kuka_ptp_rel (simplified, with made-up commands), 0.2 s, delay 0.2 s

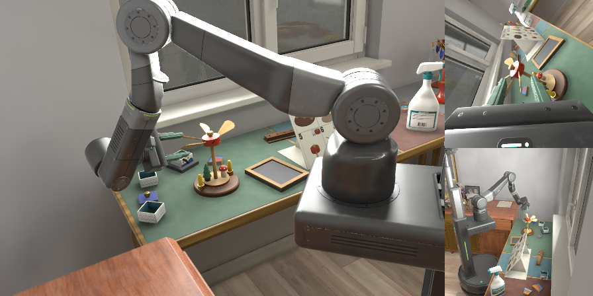R joints -12 72 76 -48 98 29, 534 -113 190, -48 -85 -22, -45 46 -77, 46. Torso joints 507. Base. Camera 30 753 645, 36 -83 -43, -93 -36 -9

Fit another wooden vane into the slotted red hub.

PTP_REL {A1 1.80, A2 -3.20, A3 0.63, A4 4.11, A5 -4.24, A6 -0.23}
GRIP(91.0)
